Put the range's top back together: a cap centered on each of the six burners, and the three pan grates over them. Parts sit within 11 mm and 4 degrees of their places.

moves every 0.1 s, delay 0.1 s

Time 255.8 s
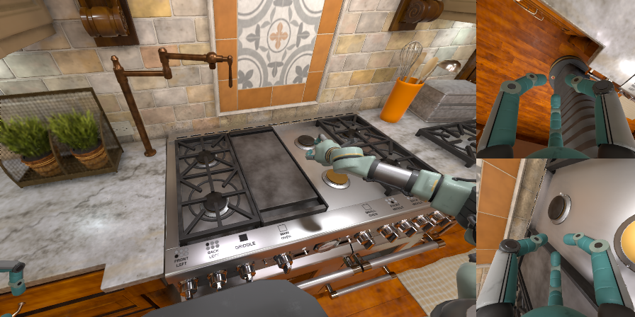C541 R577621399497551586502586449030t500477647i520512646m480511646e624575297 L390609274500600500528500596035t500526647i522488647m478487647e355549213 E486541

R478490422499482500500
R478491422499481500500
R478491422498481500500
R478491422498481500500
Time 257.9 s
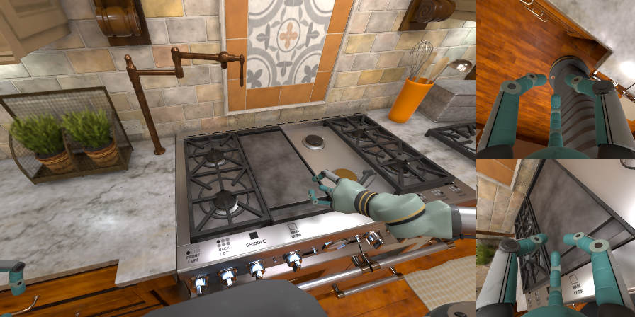C541 R562615351464553577522585452030t500477647i520512646m480511646e636555274 L390609274500600500528500596035t500526647i522488647m478487647e353549212 E486541

B500538511
B500542513
B499545514
B499549515
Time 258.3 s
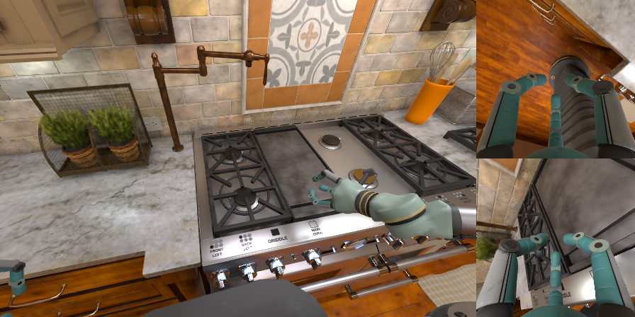C541 R562615351464553577522585452030t500477647i520512646m480511646e635554274 L390609274500600500528500596035t500526647i522488647m478487647e352549212 E486541

B499553516
B500557517
B500560518
B499563519
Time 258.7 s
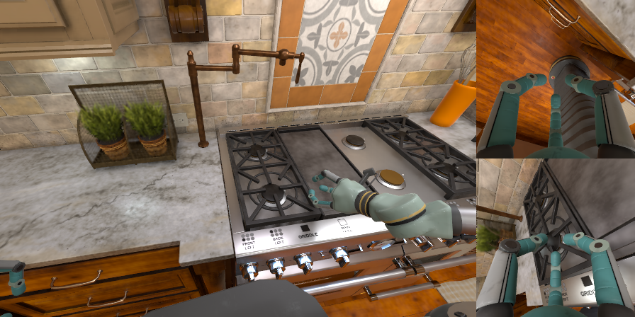C541 R562615351464553577522585452030t500477647i520512646m480511646e635554274 L390609274500600500528500596035t500526647i522488647m478487647e351549212 E486541

B499565520
B499567520
B499569521
B499572521
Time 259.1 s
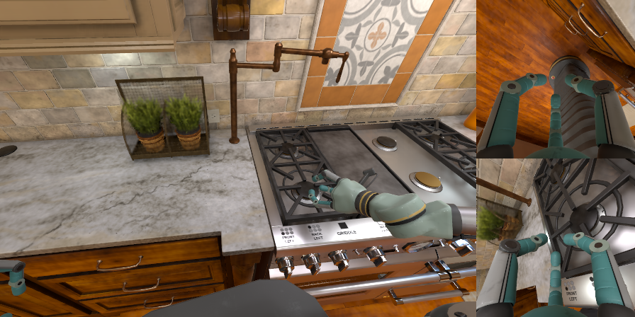C541 R562615351464553577522585452030t500477647i520512646m480511646e635554274 L390609274500600500528500596035t500526647i522488647m478487647e351549211 E486541

B499573522
B499574522
B499575523
B499576523
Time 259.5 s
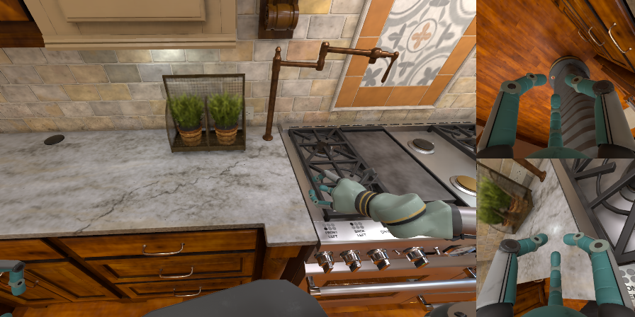C541 R562615351464553577522585452030t500477647i520512646m480511646e635554274 L390609274500600500528500596035t500526647i522488647m478487647e351549211 E486541

B499577523
B498576523
B498576523
B498575523
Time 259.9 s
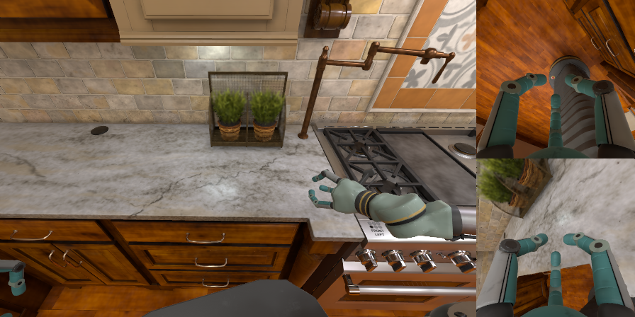C541 R562615351464553577523585452030t500477647i520512646m480511646e635554273 L390609274500600500528500596035t500526647i522488647m478487647e352549211 E486541

B499575523
B499574522
B499573522
B499571521
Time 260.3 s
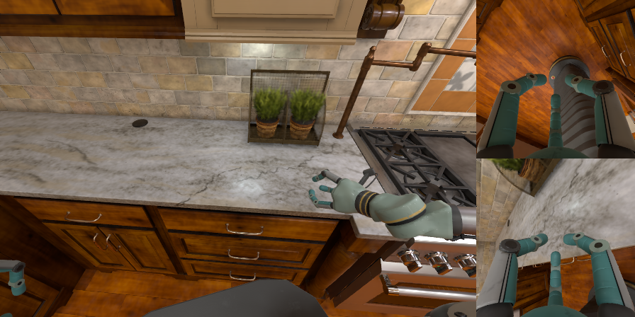C541 R562615351464553577523585452030t500477647i520512646m480511646e635554274 L390609274500600500528500596035t500526647i522488647m478487647e352549211 E486541

B499568521
B499566520
B499564519
B500562518
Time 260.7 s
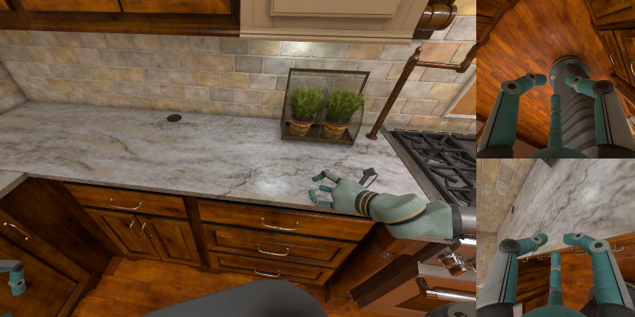C541 R562615351464553577523585452030t500477647i520512646m480511646e636554274 L390609274500600500528500596035t500526647i522488647m478487647e352549212 E486541

B500558518
B500555517
B499552516
B499548514
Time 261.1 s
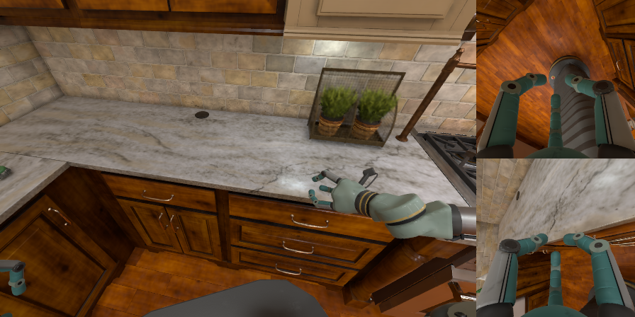C541 R562615351464553577523585452030t500477647i520512646m480511646e637554274 L390609275500600500528500596035t500526647i522488647m478487647e353549212 E486541

B499544513
B500540512
B500536511
B500532510
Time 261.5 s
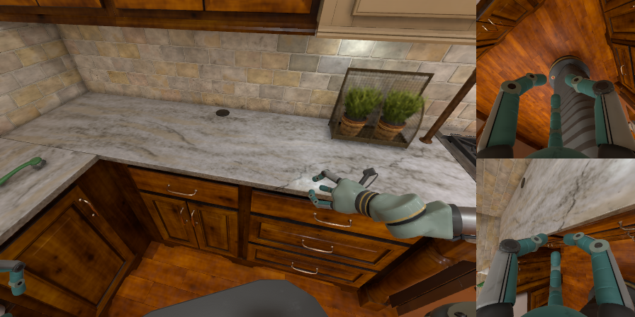C541 R562615351464553577523585452030t500477647i520512646m480511646e637554274 L390609275500600500528500596035t500526647i522488647m478487647e354549213 E486541

B500528508
B500523507
B500518505
B500513504
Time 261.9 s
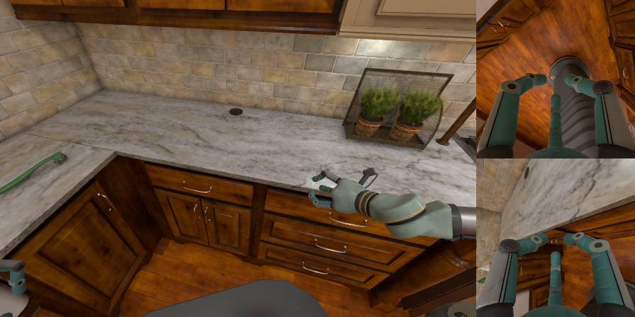C541 R562615351464553577523585452030t500477647i520512646m480511646e639554274 L390610275500600500528500596035t500526647i522488647m478487647e355549213 E486541

B500509503
hold
hold
hold
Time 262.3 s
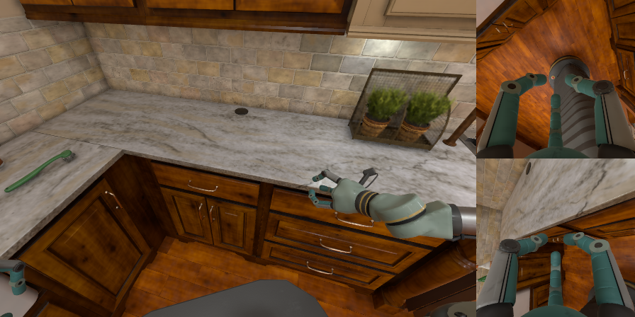C541 R562615351464553577523585452030t500477647i520512646m480511646e639554274 L390609275500600500528500596035t500526647i522488647m478487647e356549214 E486541

hold
hold
hold
hold
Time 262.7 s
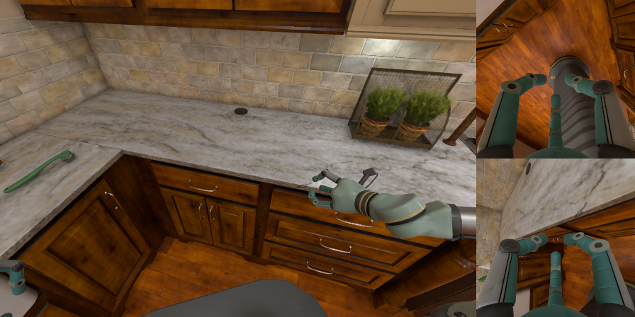C541 R562615351464553577522585452030t500477647i520512646m480511646e638554274 L390609275500600500528500596035t500526647i522488647m478487647e355549214 E486541

B502501502
B508502505
B515504510
B522505514
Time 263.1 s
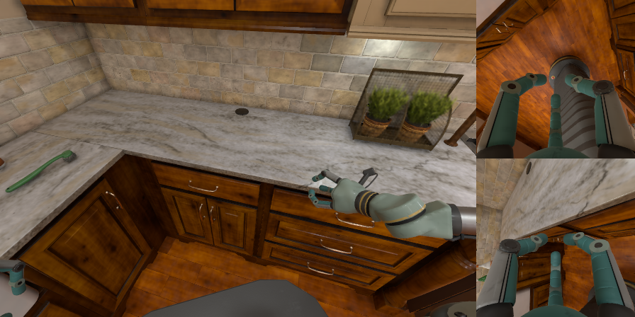C541 R562615351464553577522585452030t500477647i520512646m480511646e637555277 L390609275500600500528500596035t500526647i522488647m478487647e354549216 E486541

B529507519
B536509523
B541511527
B546513530
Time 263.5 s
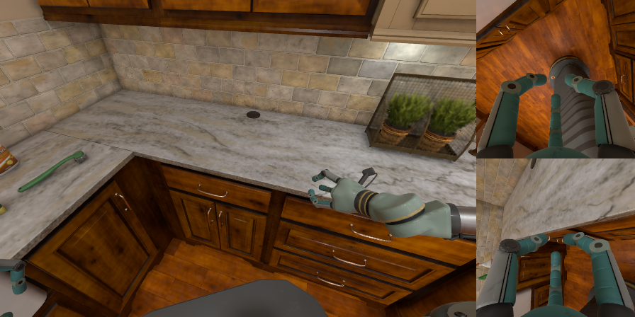C541 R562615351464553577522585452030t500477647i520512646m480511646e636555278 L390609275500600500528500596035t500526647i522488647m478487647e353549215 E486541

B550514534
B555515537
B558516539
B561517540
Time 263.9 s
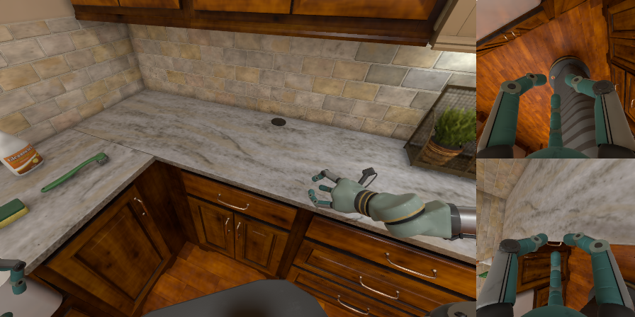C541 R562615351464553577522585452030t500477647i520512646m480511646e636555279 L390609275500600500528500596035t500526647i522488647m478487647e353549215 E486541

B562518541
B563518542
B563518542
B563518542
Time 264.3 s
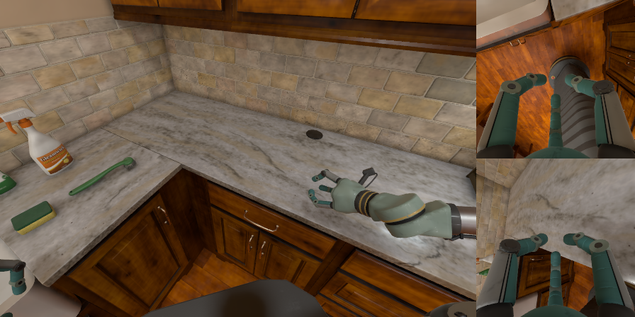C541 R562616351464553577522585452030t500477647i520512646m480511646e636554278 L390609274500600500528500596035t500526647i522488647m478487647e353549214 E486541

B562517541
B559517540
B556516538
B553515535
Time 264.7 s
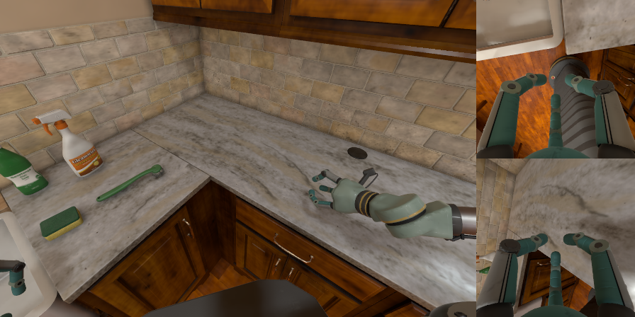C541 R562616350464553577522585452030t500477647i520512646m480511646e637554277 L390609274500600500528500596035t500526647i522488647m478487647e354549213 E486541

B549513532
B544511529
B538510525
B532508521
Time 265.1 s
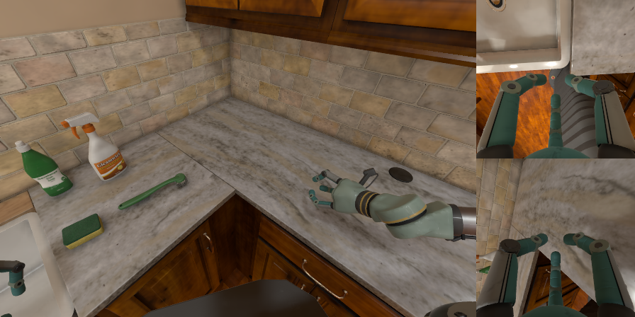C541 R562615350464553577523585452030t500477647i520512646m480511646e638554275 L390609274500600500528500596035t500526647i522488647m478487647e355549213 E486541

B526507517
B519505513
B512503508
hold
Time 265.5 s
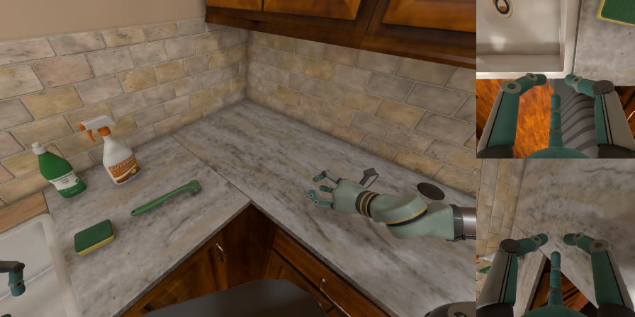C541 R562615350464553577523585452030t500477647i520512646m480511646e639554273 L390609274500600500528500596035t500526647i522488647m478487647e355549212 E486541

hold
hold
hold
hold
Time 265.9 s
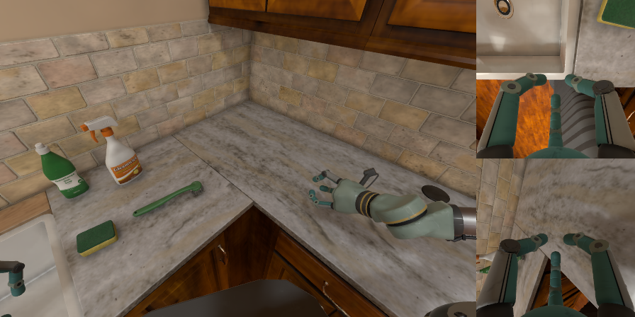C541 R562615351464553577522585452030t500477647i520512646m480511646e638554274 L390609274500600500528500596035t500526647i522488647m478487647e355549214 E486541

hold
hold
hold
hold
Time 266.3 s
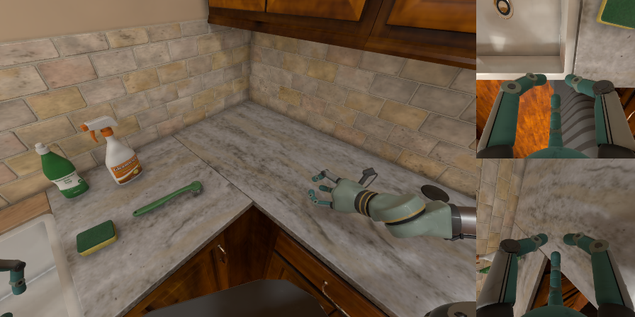C541 R562615351464553577522585452030t500477647i520512646m480511646e639554274 L390609275500600500528500596035t500526647i522488647m478487647e355549213 E486541

hold
hold
hold
hold
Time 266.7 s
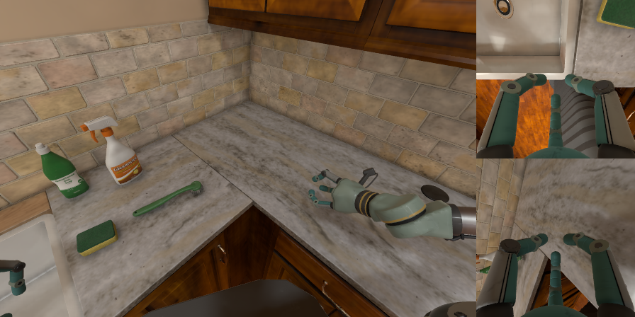C541 R562615351464553577522585452030t500477647i520512646m480511646e639554274 L390609275500600500528500596035t500526647i522488647m478487647e355549214 E486541

R516500501500507500500t500491500i508504500m492505500
R534502502500515500500t500487500i512506500m489506500
R554504504499524500500
R564506506499528501500
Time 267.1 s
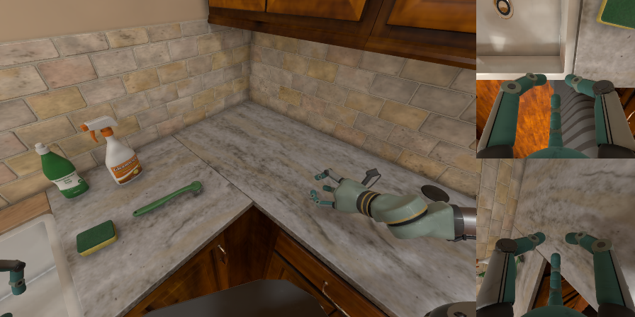C541 R568616351471553580518585450048t500467647i527516646m473516646e639552272 L390609274500600500528500596035t500526647i522488647m478487647e355549213 E486541

R570506507499531501500
R572507508499532500500
R573506508499532500500
R572507508499532500500
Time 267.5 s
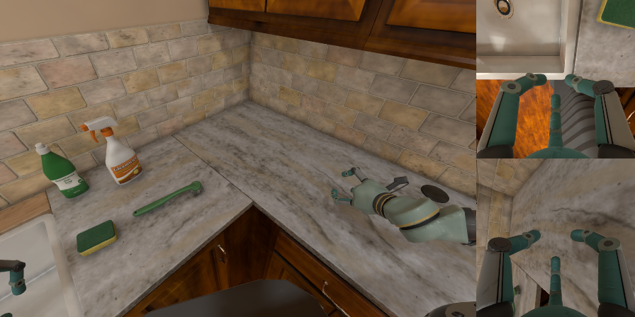C541 R592618354499554584499584446055t500464647i531518646m469517646e640548269 L390609275500600500528500596035t500526647i522488647m478487647e355549214 E486541

R572506508499532500500
R572506508499532500500
R572506508499532500500
R572506509499532500500
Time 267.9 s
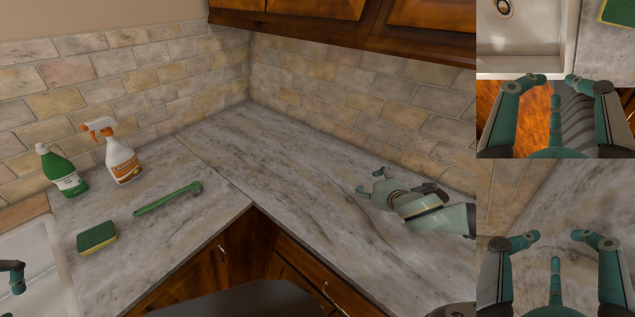C541 R617621357529555578479583449056t500464647i532518646m469518646e640548270 L390609275500600500528500596035t500526647i522488647m478487647e355549214 E486541

R572506509499532500500
R572506509499532500500
R572506509499532500500
R572506509499532500500
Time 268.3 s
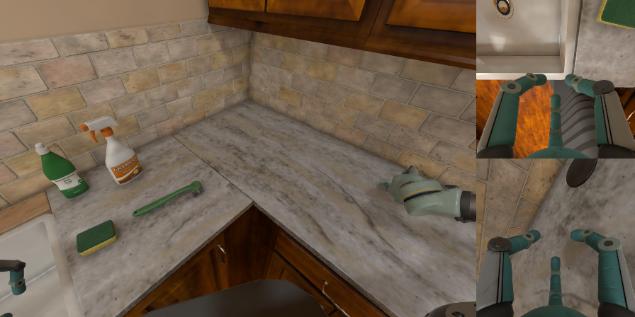C541 R642623360555556562462583459056t500464647i532518646m469518646e639553273 L390609275500600500528500596035t500526647i522488647m478487647e355549214 E486541

R572506510499532500500
R570505510499531500500
R560505508499527500500
R548503505499522500500
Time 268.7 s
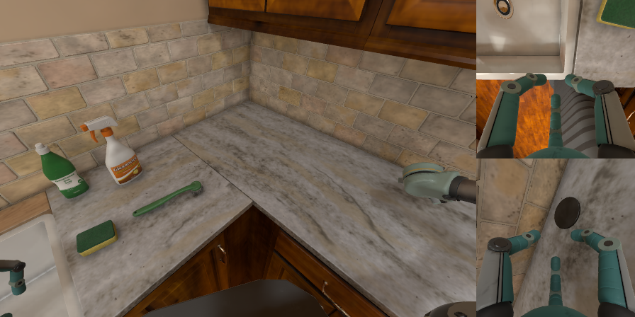C541 R666626363573557538449582474056t500464647i532518646m469518646e636561280 L390609275500600500528500596035t500526647i522488647m478487647e355549214 E486541

R529501503500514500500
R514499501
hold
R500498498500500499500
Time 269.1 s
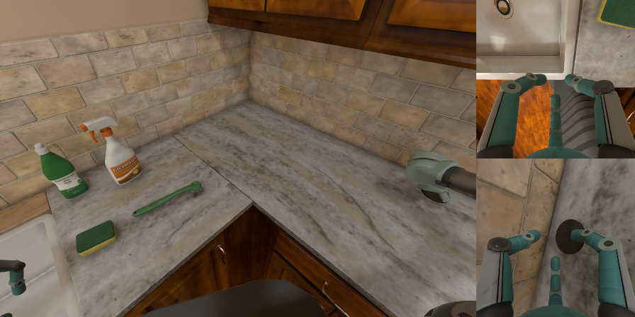C541 R676627364577558525445582482056t500464647i532518646m469518646e634565283 L390609274500600500528500596035t500526647i522488647m478487647e355549213 E486541

hold
hold
R512502504e496502507
R524505508
